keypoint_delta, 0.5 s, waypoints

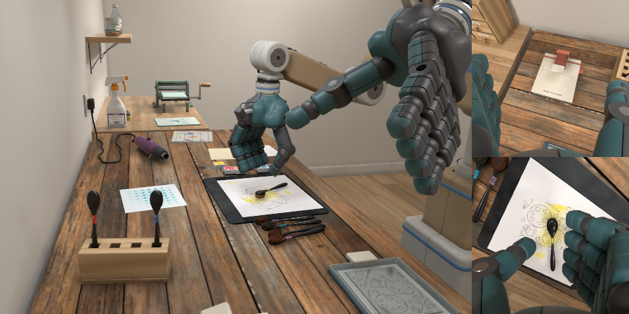R 80 329 984, 0 100 1, -76 -1 65, 40, tips 0 -35 180, 43 31 183, 14 31 183, -14 31 183, -43 31 183. L 141 111 468, -67 62 -40, -50 1 87, 156, tips 0 97 180, 43 -93 183, 14 -93 183, -14 -93 183, -43 -93 183. Camera 433, 1 30 95, 100 -3 0

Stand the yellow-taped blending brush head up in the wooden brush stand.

R499523500503501497496500503t500500500i500500500m500500500r500500500l500500500 L500501501500500499500500499
